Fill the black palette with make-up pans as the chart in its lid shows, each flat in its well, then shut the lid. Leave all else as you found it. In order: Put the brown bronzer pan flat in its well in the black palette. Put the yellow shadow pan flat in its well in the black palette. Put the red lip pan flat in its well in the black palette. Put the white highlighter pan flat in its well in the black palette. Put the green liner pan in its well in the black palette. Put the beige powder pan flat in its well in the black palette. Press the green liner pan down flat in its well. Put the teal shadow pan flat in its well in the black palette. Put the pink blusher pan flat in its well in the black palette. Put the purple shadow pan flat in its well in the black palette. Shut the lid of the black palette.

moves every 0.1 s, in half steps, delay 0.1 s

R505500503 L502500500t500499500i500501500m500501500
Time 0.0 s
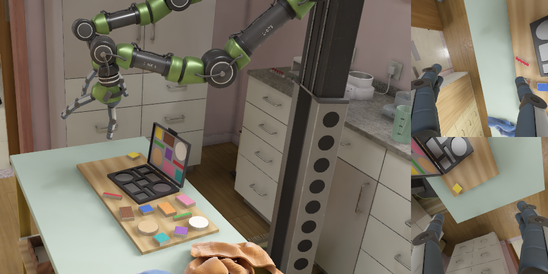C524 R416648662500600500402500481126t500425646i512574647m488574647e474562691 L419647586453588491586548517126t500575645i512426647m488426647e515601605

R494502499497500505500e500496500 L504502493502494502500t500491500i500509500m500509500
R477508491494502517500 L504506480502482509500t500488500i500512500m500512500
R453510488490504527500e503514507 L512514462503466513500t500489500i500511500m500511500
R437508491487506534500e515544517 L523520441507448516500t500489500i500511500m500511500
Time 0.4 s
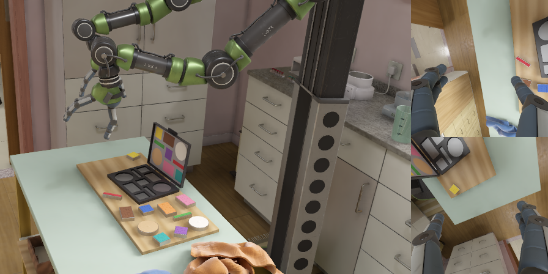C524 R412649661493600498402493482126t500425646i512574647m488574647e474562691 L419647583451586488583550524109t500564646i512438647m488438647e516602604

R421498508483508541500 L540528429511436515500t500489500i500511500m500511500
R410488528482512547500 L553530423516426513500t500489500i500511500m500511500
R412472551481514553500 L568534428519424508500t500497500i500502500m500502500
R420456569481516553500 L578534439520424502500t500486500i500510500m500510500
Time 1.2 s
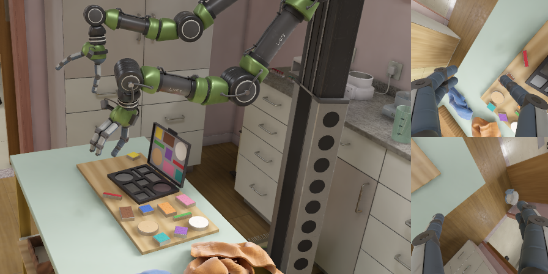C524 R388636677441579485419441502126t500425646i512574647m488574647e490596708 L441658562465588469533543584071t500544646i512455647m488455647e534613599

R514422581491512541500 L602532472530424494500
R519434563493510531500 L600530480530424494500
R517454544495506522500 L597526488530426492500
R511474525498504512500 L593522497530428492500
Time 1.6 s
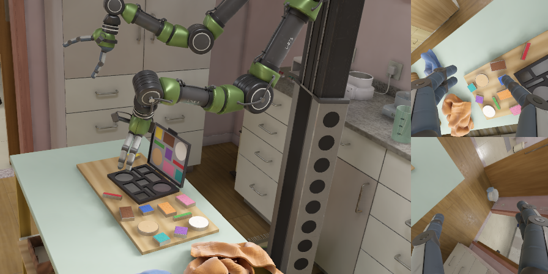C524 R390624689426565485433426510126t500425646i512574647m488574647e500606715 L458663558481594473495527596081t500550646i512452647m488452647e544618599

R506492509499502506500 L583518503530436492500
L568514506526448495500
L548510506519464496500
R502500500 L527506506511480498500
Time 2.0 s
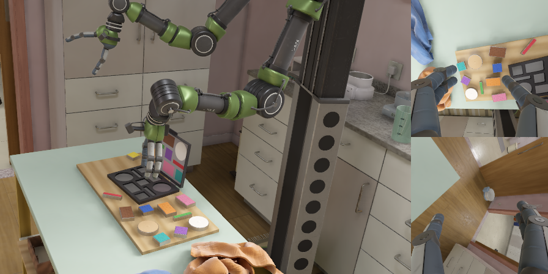C524 R391623690424564486435425511126t500425646i512574647m488574647e501607715 L470665559492598484465513593081t500550646i512452647m488452647e552621600

hold
hold
hold
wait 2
R504502503
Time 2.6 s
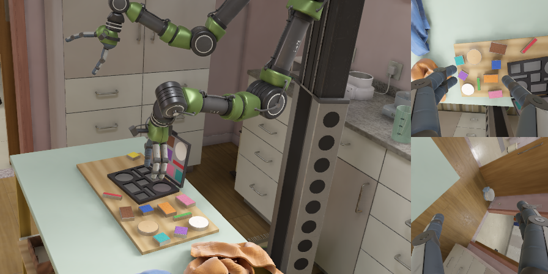C524 R391623690424564486435425511126t500425646i512574647m488574647e501607715 L471665559493599485461511592081t500550646i512452647m488452647e553621600

L504502501
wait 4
R504510501e494504499 L502510502e495506497
R504524501e494518499 L502524502e495520497
R504538501e494532499 L502538502e495534497
R502540502e494536499 L502540500e495538497
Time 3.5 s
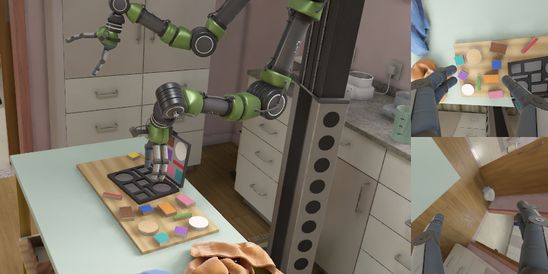C524 R391624690424564486435425511126t500425646i512574647m488574647e501608715 L471667559493599485461511592081t500550646i512452647m488452647e553622600

R502530502e494526499 L502528500e495528497
R502514502
hold
hold
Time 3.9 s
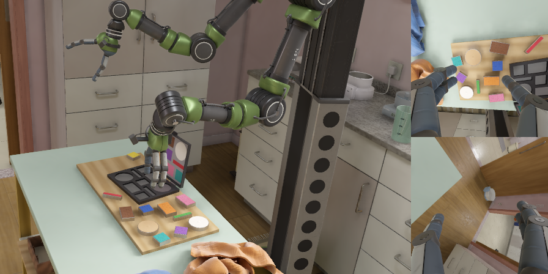C524 R391630690424564486435425511126t500425646i512574647m488574647e501614715 L471672559493599485461511592081t500550646i512452647m488452647e553627600

hold
hold
hold
L495498505500500498500t500496500i500503500m500503500
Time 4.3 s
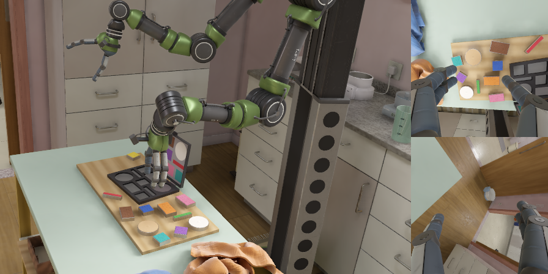C524 R391629690424564486435425511126t500425646i512574647m488574647e501614715 L471672559493599485461511592081t500550646i512452647m488452647e553627600

L488498508502502498500
L475514511507504497500t500500499i500500499m500500499
L460540514509506496500t500493500i500506500m500506500
L443572517514508493500t500499500i500501500m500501500
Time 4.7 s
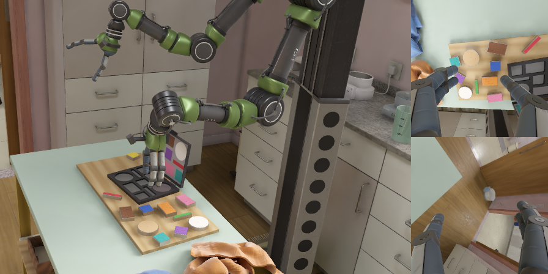C524 R391629690424564486435425511126t500425646i512574647m488574647e501614715 L468674561494599488463509592075t500547645i512454647m488454647e550626599

L431594518516510491500t500492500i500506500m500506500
L426606519516510491500t500502500i500499500m500499500
L433608517516508493500
L454596515
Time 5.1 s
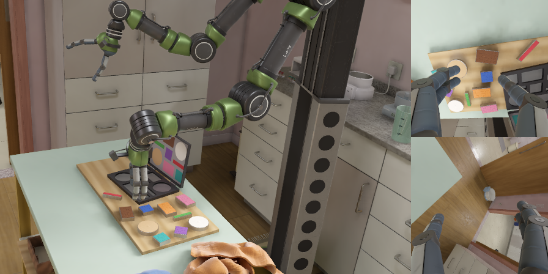C524 R391630690424564486435425511126t500425646i512574647m488574647e501614715 L456690564499600497468503595071t500544646i512457647m488457647e535618592

L476578509507504497500
L492556507
L500536502
L502520502
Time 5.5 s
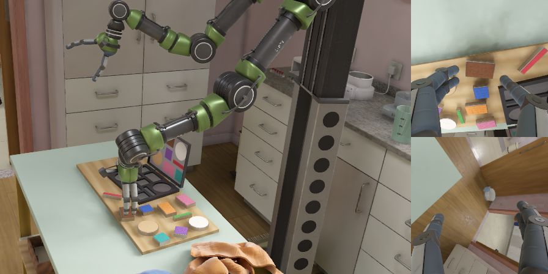C524 R391629690424564486435425511126t500425646i512574647m488574647e501614715 L453701565501600500470500595073t500546646i512456647m488456647e527612588

hold
L502504500
hold
L502502500
hold
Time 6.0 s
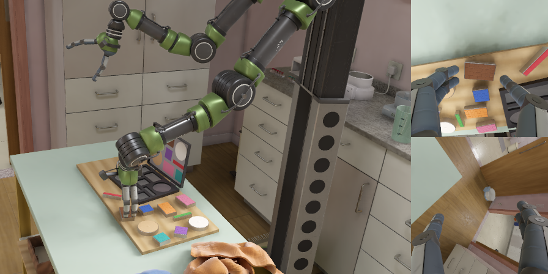C524 R391629690424564486435425511126t500425646i512574647m488574647e501614715 L453702565501600500470500595073t500546646i512456647m488456647e526611588

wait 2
L500512500
L498524500
L498530500
L500528500
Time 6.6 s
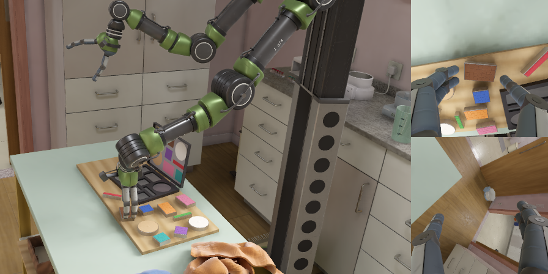C524 R391629690424564486435425511126t500425646i512574647m488574647e501614715 L453704565501600500470500595073t500546646i512456647m488456647e523609586

hold
hold
hold
hold
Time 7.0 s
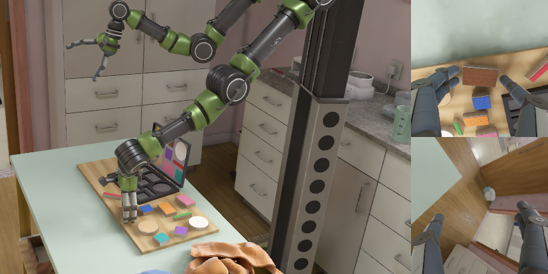C524 R391630690424564486435425511126t500425646i512574647m488574647e501614715 L453707565501600500470500595073t500546646i512456647m488456647e522607585

Lt500496500i500504500m500504500
Li500505500m500505500
Lt500495500
Lt500495500i500505500m500505500
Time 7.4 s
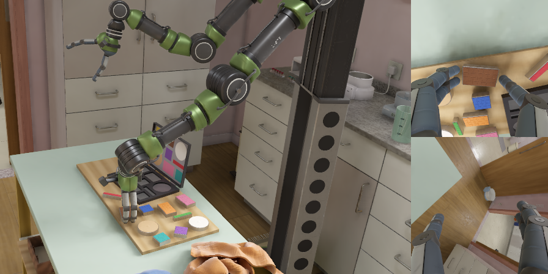C524 R391629690424564486435425511126t500425646i512574647m488574647e501614715 L453707565501600500470500595067t500543646i512459647m488459647e522607585

Lt500495500i500505500m500505500
Lt500495500i500505500m500505500
Lt500499500i500501500m500501500
Lt500495499i500503499m500503499
Lt500492498i500505499m500505499
Lt500490498i500507499m500507499
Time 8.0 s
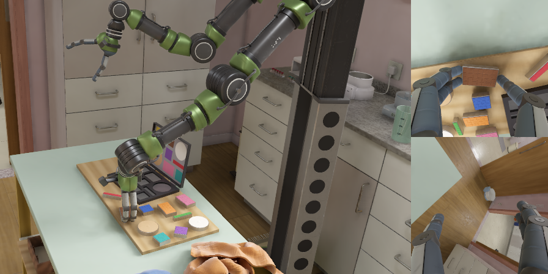C524 R391629690424564486435425511126t500425646i512574647m488574647e501614715 L453707565501600500470500595061t500540646i512462647m488462647e522607585

Li500508499m500508499
L500496500
L500490500
L500474502
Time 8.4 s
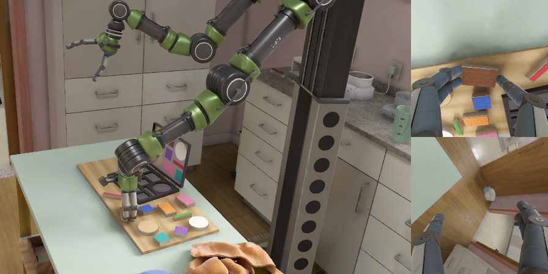C524 R391629690424564486435425511126t500425646i512574647m488574647e501614715 L453707565501600500470500595059t500538645i512462646m488462646e522607585

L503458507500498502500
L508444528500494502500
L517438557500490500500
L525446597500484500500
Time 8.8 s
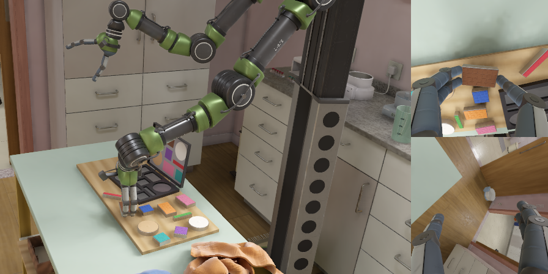C524 R391630690424564486435425511126t500425646i512574647m488574647e501614715 L453700566500600500468500595059t500538645i512462646m488462646e531616591

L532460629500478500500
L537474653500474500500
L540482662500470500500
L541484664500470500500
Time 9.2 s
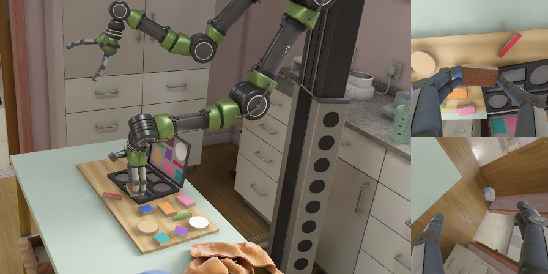C524 R391629690424564486435425511126t500425646i512574647m488574647e501614715 L458693587500600500457501590059t500538645i512462646m488462646e546626606

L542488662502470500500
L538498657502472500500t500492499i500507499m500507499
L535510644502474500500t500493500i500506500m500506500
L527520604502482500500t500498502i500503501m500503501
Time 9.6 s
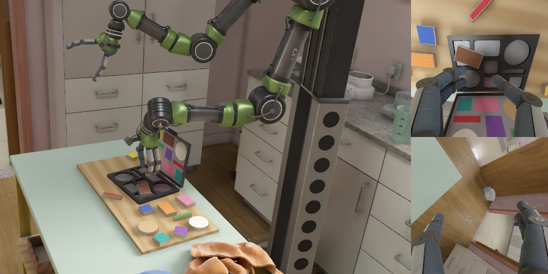C524 R391629690424564486435425511126t500425646i512574647m488574647e501614715 L464691613500600499443501582040t500528644i512471645m488471645e560631615

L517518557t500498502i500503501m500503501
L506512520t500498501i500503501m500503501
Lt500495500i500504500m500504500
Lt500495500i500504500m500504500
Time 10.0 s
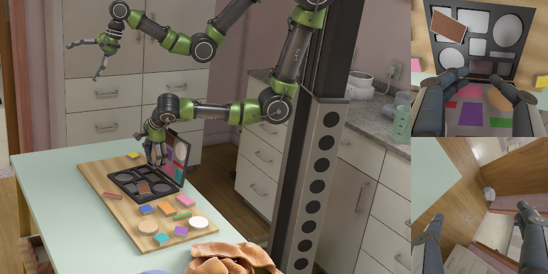C524 R391630690424564486435425511126t500425646i512574647m488574647e501614715 L466693623500600500438500578033t500525645i512475646m488475646e563631616

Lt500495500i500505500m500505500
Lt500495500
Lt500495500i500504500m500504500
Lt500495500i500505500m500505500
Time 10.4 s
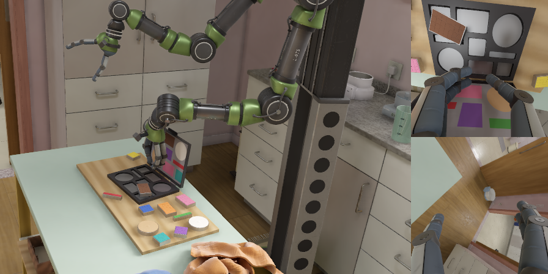C524 R391629690424564486435425511126t500425646i512574647m488574647e501614715 L466693623500600500438500578022t500519645i512480646m488480646e563631616

L502500500t500506500i500496500m500496500
L502492500t500516500i500487500m500487500
L502484500t500524500i500478500m500478500
L502482500t500523500i500478500m500478500
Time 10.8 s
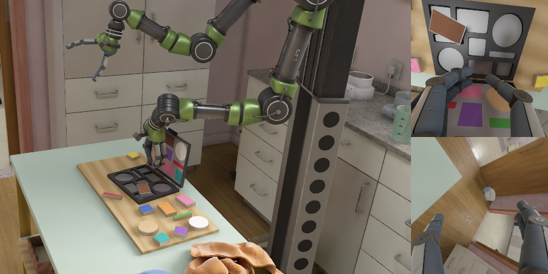C524 R391630690424564486435425511126t500425646i512574647m488574647e501614715 L466693623500600500438500578035t500527646i512474647m488474647e563631616

hold
hold
hold
hold
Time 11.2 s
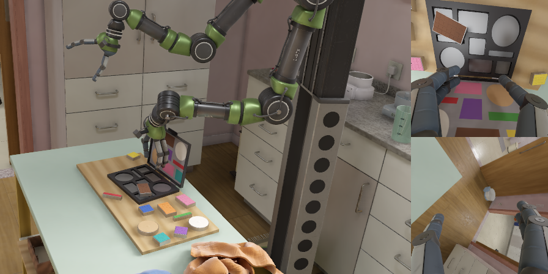C524 R391629690424564486435425511126t500425646i512574647m488574647e501614715 L466691623500600500438500578072t500545646i512456647m488456647e563631616

hold
L499492484500506500500
L495486464500514500500
L489492426500530500500
L483510394500542500500
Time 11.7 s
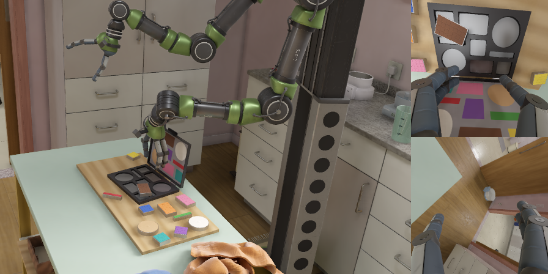C524 R391629690424564486435425511126t500425646i512574647m488574647e501614715 L466690621500600500440500580073t500545646i512456647m488456647e563631616

L481528377500548500500
L482538384500546502500
L487548416500534502500
L495552454
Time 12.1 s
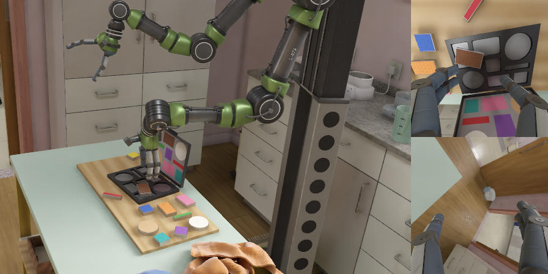C524 R391630690424564486435425511126t500425646i512574647m488574647e501614715 L462693601500600500464500593073t500545646i512456647m488456647e550628609

L500540482500508500500
L503522496
L502508500
hold
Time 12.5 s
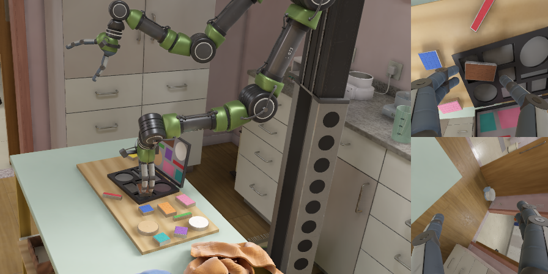C524 R391629690424564486435425511126t500425646i512574647m488574647e501614715 L462699597500600501469499595073t500545646i512456647m488456647e548627608

hold
hold
L500512500
L502524502
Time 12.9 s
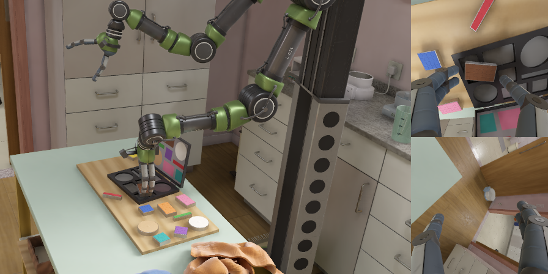C524 R391630690424564486435425511126t500425646i512574647m488574647e501614715 L462699597500600501469499595073t500545646i512456647m488456647e548627608

L502530502
L502528502
L500518500
hold
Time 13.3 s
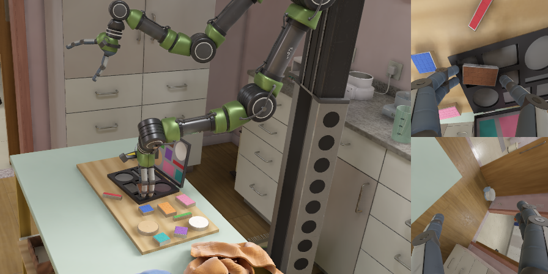C524 R391629690424564486435425511126t500425646i512574647m488574647e501614715 L462704598500600501469500595073t500545646i512456647m488456647e547626607

L502504500
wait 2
Lt500495500i500505500m500505500
hold
Lt500495500i500505500m500505500
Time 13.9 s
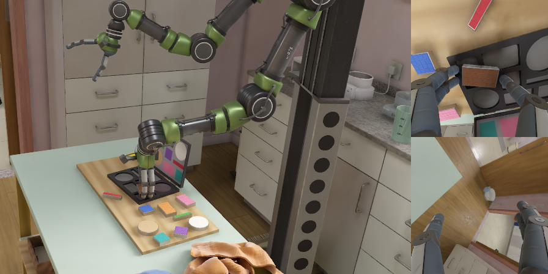C524 R391629690424564486435425511126t500425646i512574647m488574647e501614715 L462704598500600500469499595069t500543646i512458647m488458647e547626607

Lt500495500i500505500m500505500
Lt500495500i500505500m500505500
Lt500499500i500505500m500505500
Lt500498500i500502500m500502500
Lt500494499i500504500m500504500
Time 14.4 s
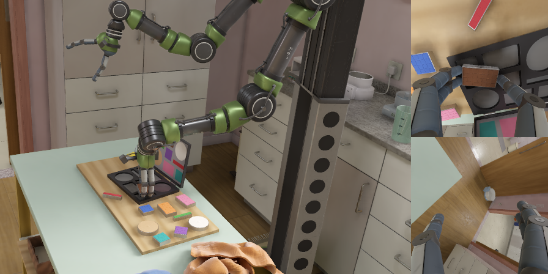C524 R391630690424564486435425511126t500425646i512574647m488574647e501614715 L462704598500600500469500595061t500540646i512462647m488462647e547626607

Lt500489498i500505499m500505499
Li500506499m500506499
L502500500i500507499m500507499
L502494500i500508499m500508499
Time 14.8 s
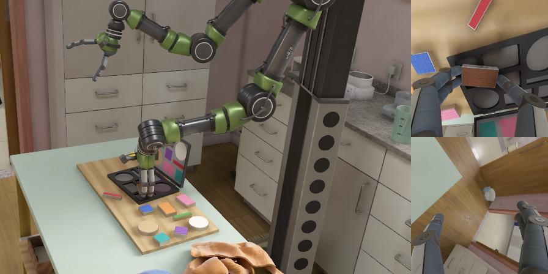C524 R391630690424564486435425511126t500425646i512574647m488574647e501614715 L462704598500600500469500595059t500538645i512462647m488462647e547626607

L502482500
L502466500
L502456511498496500500
L506452530498488500500
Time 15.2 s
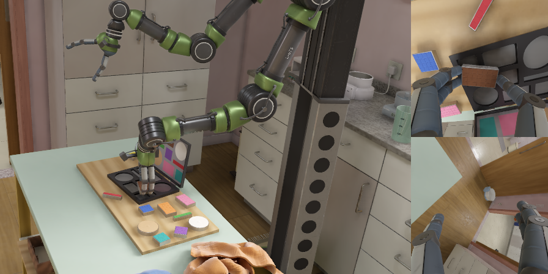C524 R391630690424564486435425511126t500425646i512574647m488574647e501614715 L462701598500600500469500595059t500538645i512462647m488462647e547627607

L512460560500478500500
L520472592500466500500
L521482613500458500500
L524490619500454500500
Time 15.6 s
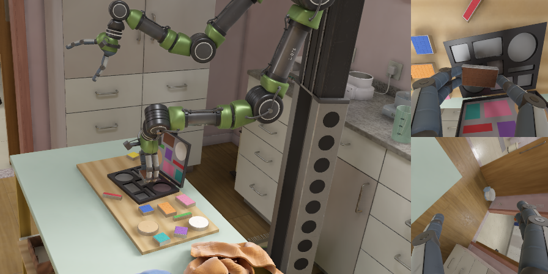C524 R391630690424564486435425511126t500425646i512574647m488574647e501614715 L464694610500600499454501589059t500538645i512462647m488462647e556630613

L519502602502460500500
L515520575502472500500
L507530542502484500500
L504534519
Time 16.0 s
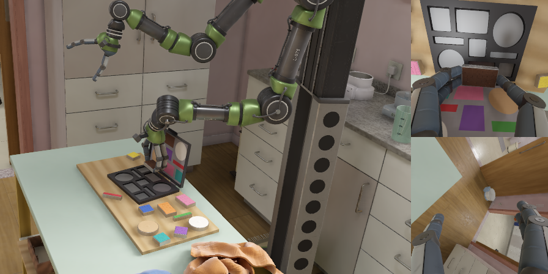C524 R391629690424564486435425511126t500425646i512574647m488574647e501614715 L467696624501600500438501579059t500538645i512462647m488462647e563631616

L503526507
hold
L502508500500500502500
hold
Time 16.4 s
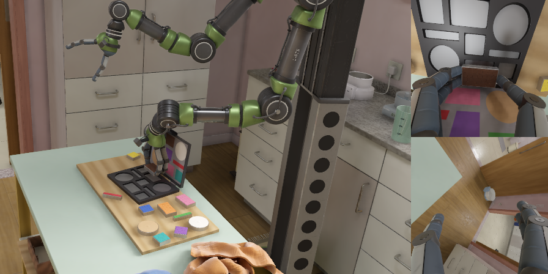C524 R391630690424564486435425511126t500425646i512574647m488574647e501614715 L467699625500600500437500578059t500538645i512462647m488462647e563631617

hold
hold
hold
L500510498
L501518496500498500500
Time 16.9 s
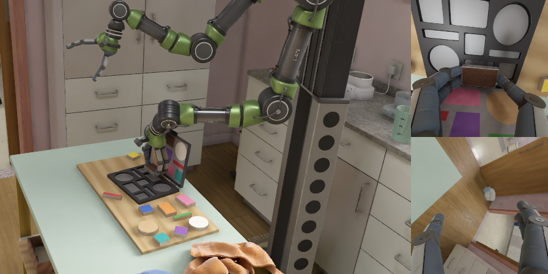C524 R391630690424564486435425511126t500425646i512574647m488574647e501614715 L467699625500600500437500578059t500538645i512462647m488462647e563631617

L501526494
L501526496
L500524498
L502520500
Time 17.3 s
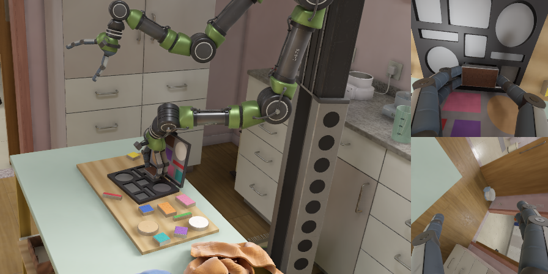C524 R391629690424564486435425511126t500425646i512574647m488574647e501614715 L467703624500600500437500577059t500538645i512462647m488462647e562631617

hold
hold
hold
L502496500
L502490500
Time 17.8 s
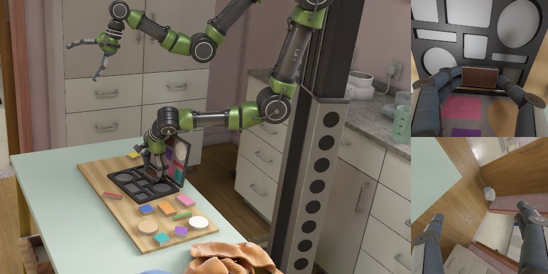C524 R391629690424564486435425511126t500425646i512574647m488574647e501614715 L467705624500600500437500577059t500538645i512462646m488462646e562631617

L502488500
hold
L502502498
L500508500
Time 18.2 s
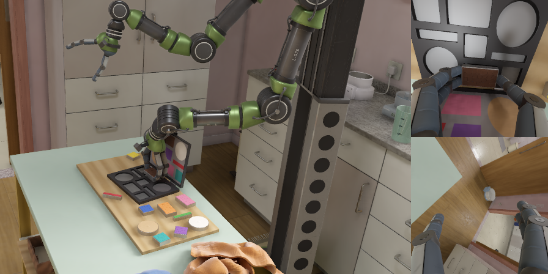C524 R391630690424564486435425511126t500425646i512574647m488574647e501614715 L467703624500600500437500577059t500538645i512462647m488462646e563631617

L500512500
L500512500
hold
hold
